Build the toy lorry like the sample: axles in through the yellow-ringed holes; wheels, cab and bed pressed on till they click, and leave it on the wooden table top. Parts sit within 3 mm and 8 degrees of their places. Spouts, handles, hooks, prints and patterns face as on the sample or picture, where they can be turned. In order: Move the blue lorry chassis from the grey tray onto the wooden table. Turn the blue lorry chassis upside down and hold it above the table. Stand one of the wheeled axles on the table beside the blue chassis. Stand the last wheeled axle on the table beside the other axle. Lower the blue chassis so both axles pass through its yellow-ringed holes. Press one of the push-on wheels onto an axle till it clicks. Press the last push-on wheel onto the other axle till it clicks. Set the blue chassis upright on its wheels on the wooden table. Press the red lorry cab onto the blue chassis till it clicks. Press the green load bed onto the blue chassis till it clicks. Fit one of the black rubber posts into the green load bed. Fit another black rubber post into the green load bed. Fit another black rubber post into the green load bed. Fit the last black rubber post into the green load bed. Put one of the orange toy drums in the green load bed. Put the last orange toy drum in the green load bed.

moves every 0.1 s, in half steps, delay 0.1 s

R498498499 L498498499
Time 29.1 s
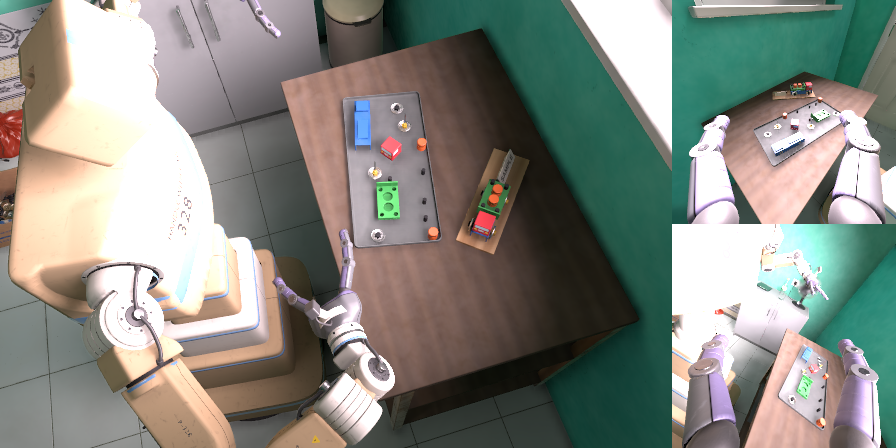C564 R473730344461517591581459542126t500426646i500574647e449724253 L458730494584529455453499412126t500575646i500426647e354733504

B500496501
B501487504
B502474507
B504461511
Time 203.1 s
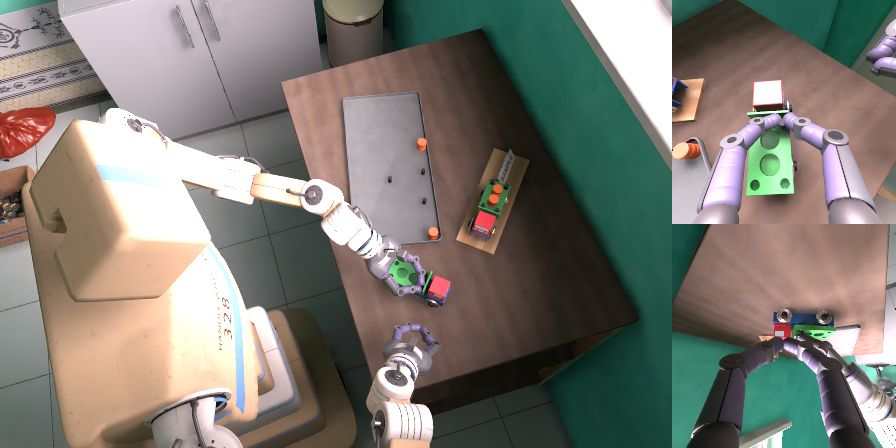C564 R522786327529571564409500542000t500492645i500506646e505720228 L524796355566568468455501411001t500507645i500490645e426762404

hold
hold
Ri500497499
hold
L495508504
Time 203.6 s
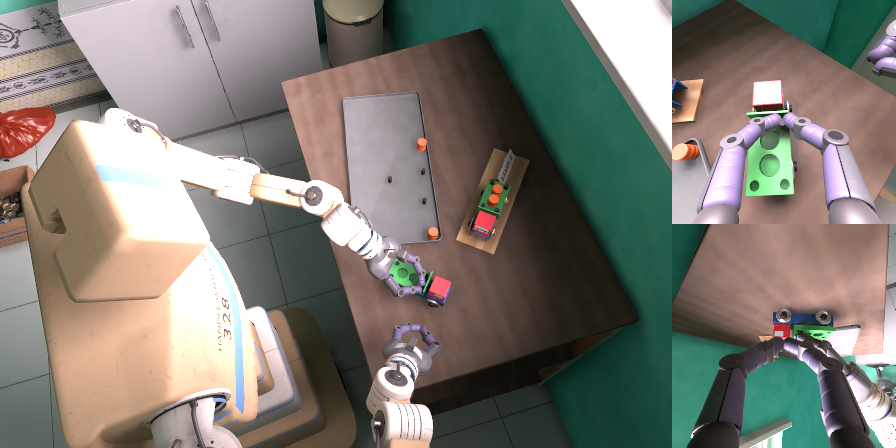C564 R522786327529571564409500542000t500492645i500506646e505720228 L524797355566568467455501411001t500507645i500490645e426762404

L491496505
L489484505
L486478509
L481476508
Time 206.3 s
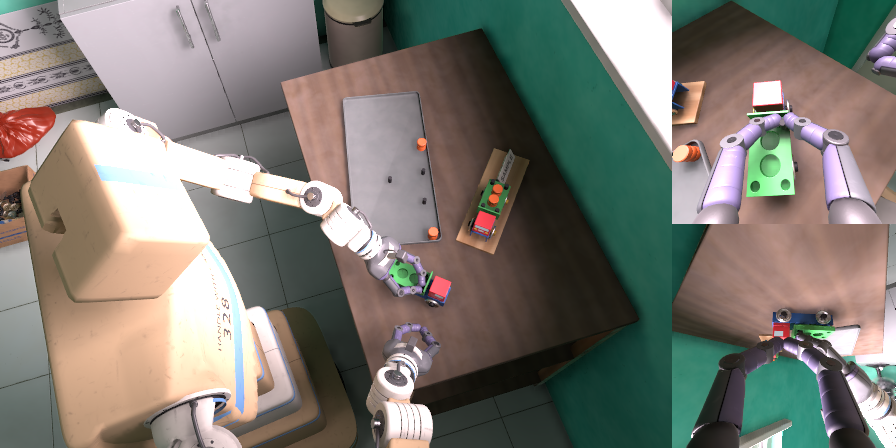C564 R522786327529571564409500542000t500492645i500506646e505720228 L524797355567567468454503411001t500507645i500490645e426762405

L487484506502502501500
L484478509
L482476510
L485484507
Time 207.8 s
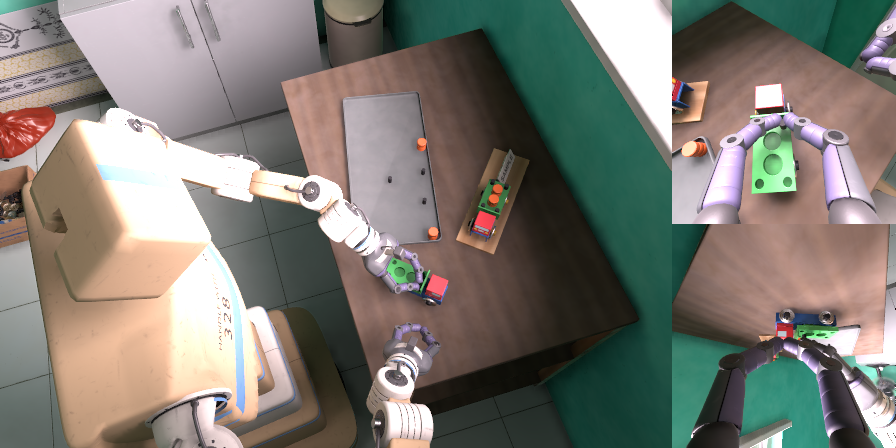C564 R522786328529571564409500542000t500492645i500506646e505720228 L523795356566568468453504412001t500507645i500490645e426762405

L500504500
L496506501
L496506501
L496506501
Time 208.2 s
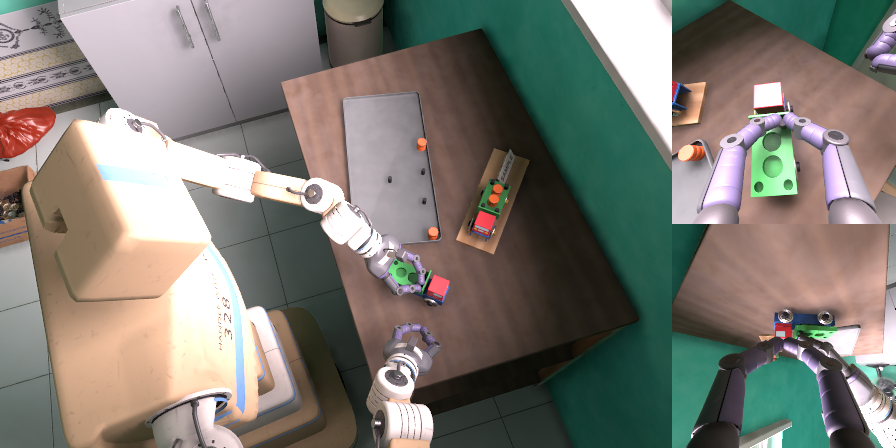C564 R522786328529571564409500542000t500492645i500506646e505720228 L523796356566568468452504412001t500507645i500490645e427762405

L496510501
L496512501
Ri500497498 L496516501
hold
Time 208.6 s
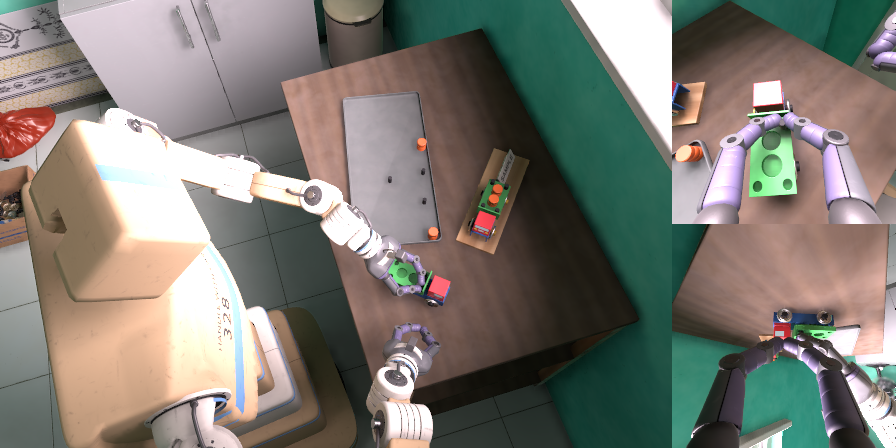C564 R522786327529571564409500542000t500492645i500506646e505720228 L524797356566567468453504412001t500507645i500490645e426762405

hold
Ri500497499
hold
L494512502
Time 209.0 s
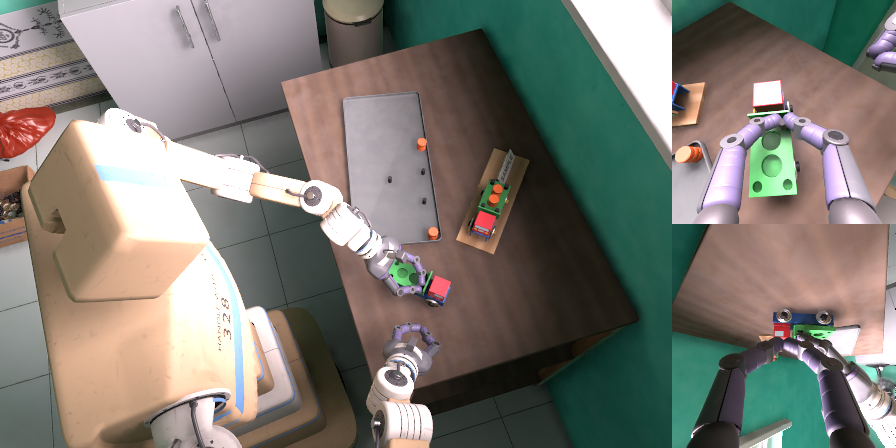C564 R522786328529571564409500542000t500492645i500506646e505720228 L524797356567567467453504412001t500507645i500490645e426762405

L491500505
L489486505
L484478509
L482474510499500498500t500473482i500541470
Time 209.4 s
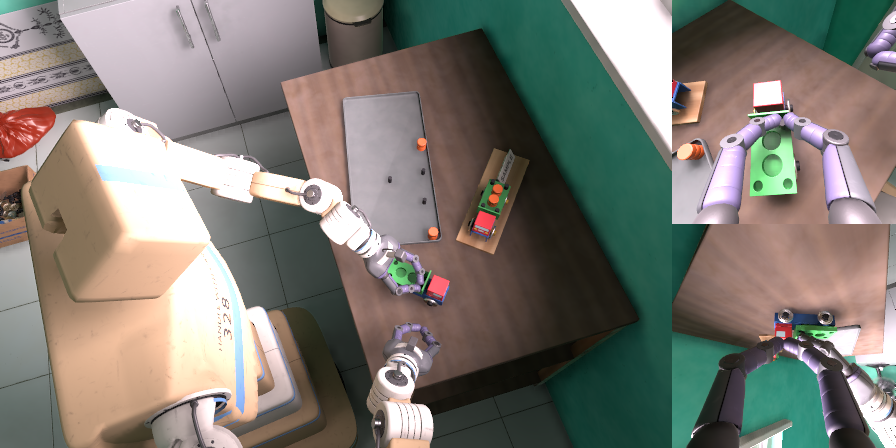C564 R522786328529571564409500542000t500492645i500506646e505720228 L523796356566568468453504412001t500507645i500490645e426762405

L485482507
hold
hold
hold
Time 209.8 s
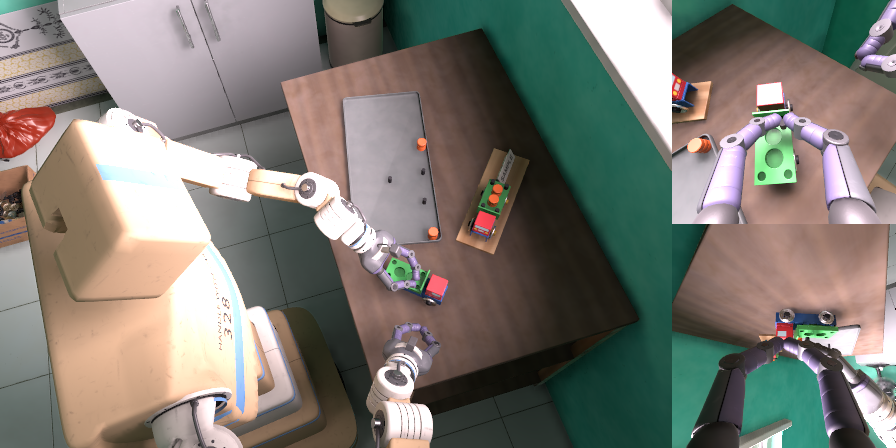C564 R522786328529571564409500542000t500492645i500506646e505720228 L521793357566568468453505412001t500507645i500490645e425763406

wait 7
L502502499
L507508496
L511510495
L509508495
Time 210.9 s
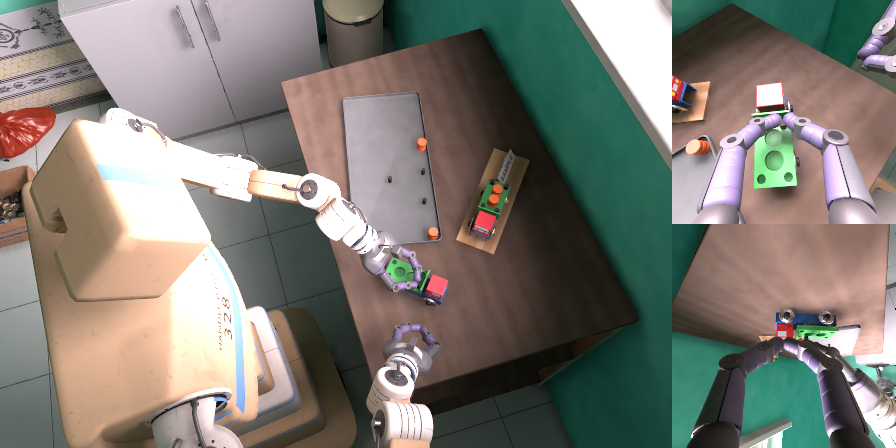C564 R522786328529571564409500542000t500492645i500506646e505720228 L522794357566568468453504412001t500507645i500490645e425762405

Ri500496498 L503504497501500502500
L498502499
L498504501
Ri500496499 L496508501
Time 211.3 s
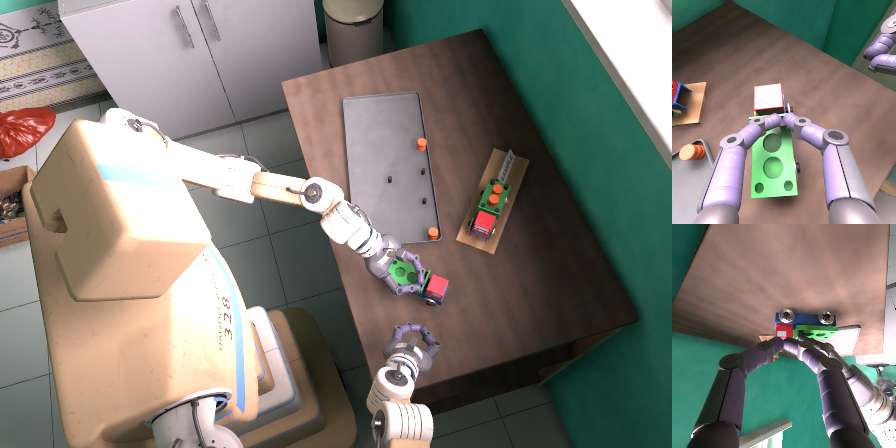C564 R522786328529571564409500542000t500492645i500506646e505720228 L523796356566568468452504412001t500507645i500490645e426762404

L496508501
L496510501
L496512501
L496516501
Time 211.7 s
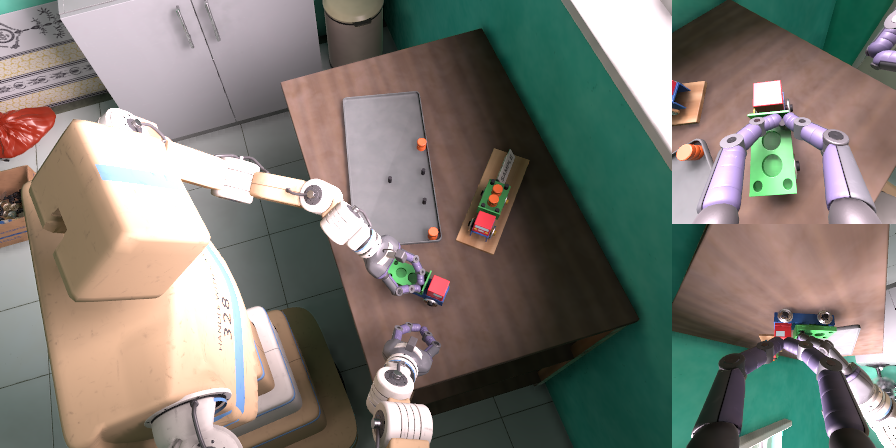C564 R522786328529571564409500542000t500492645i500506646e505720228 L523797356566568468452504412000t500507645i500490645e426762404

hold
hold
hold
L493500504e504496507
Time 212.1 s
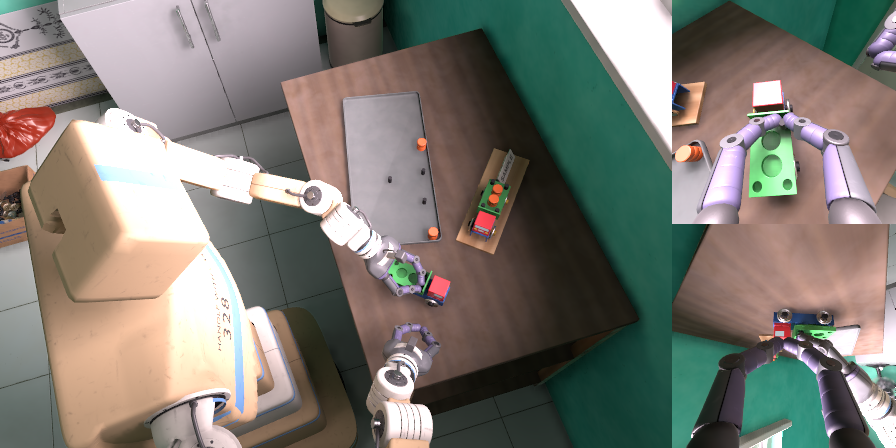C564 R522786328529571564409500542000t500492645i500506646e505720228 L524797356566567468453504412000t500507644i500490645e426762404

Ri500497498 L489486505
L485478507
L483474507
L485482507499500498500
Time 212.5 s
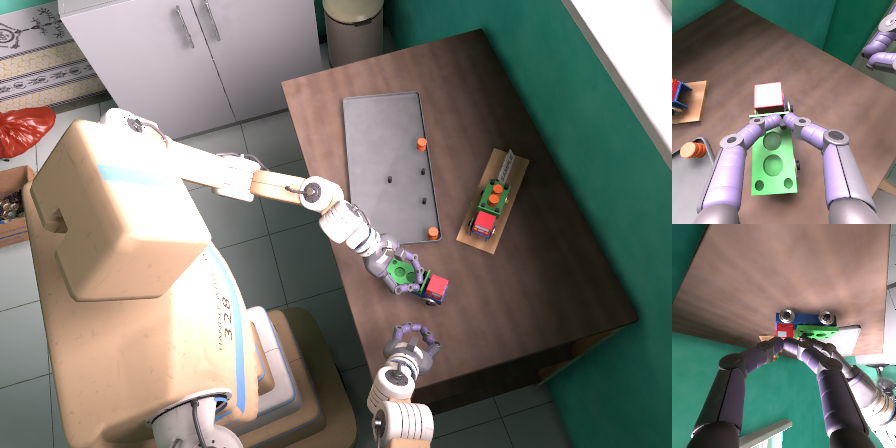C564 R523786328529571564409500542000t500492645i500506646e505720228 L522795356565568468452504412000t500507644i500490645e426762405

hold
hold
hold
L498496501
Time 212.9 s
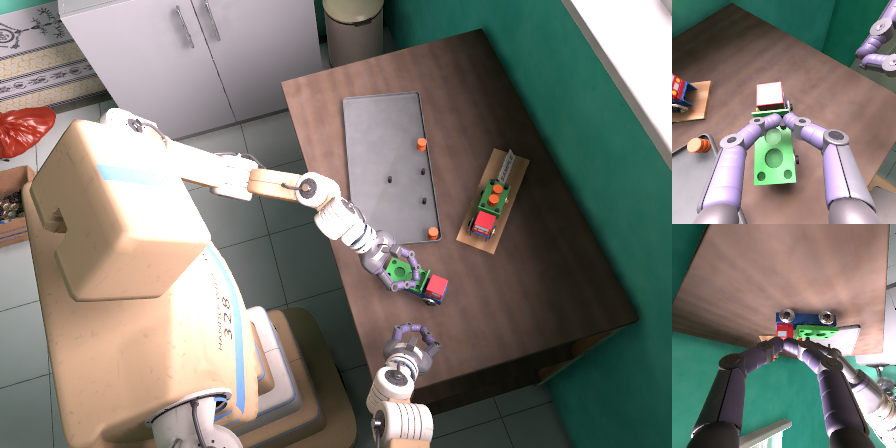C564 R522786328529571564409500542000t500492645i500506646e505720228 L521793357566568468453504412000t500507644i500490645e425762406

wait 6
L504502499
L510508497
L511510495
L509506495
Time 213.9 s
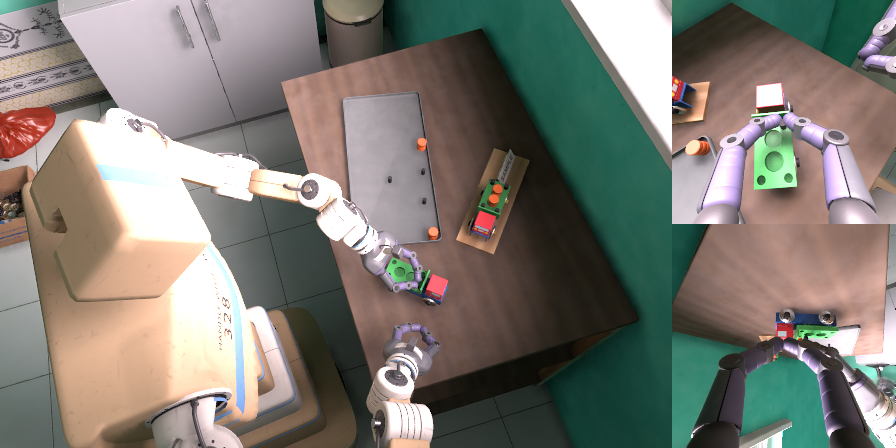C564 R522786328529571564409500542000t500492645i500506646e505720228 L522794357566568468452505412000t500507644i500490645e426762406

L503504497
L498504501
L496506501
L498506501
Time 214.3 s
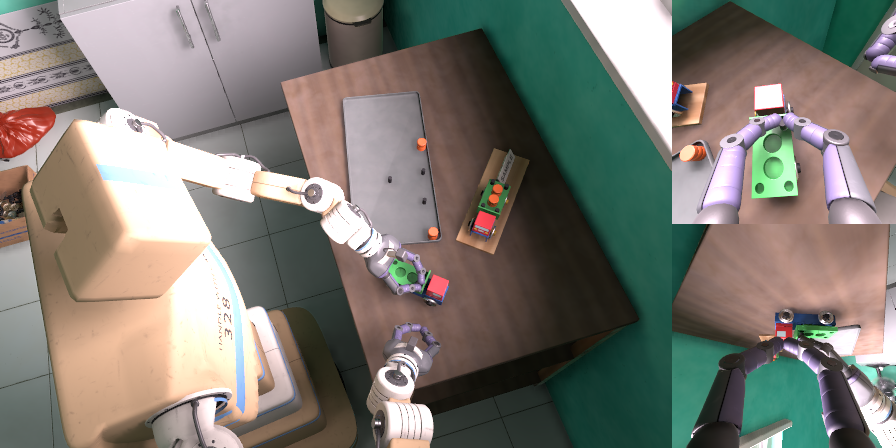C564 R522786328529571564409500542000t500492645i500506646e505720228 L523796356566568468452505412000t500507644i500490645e426762405

L498506501
L496508501
L496512501
L494516502
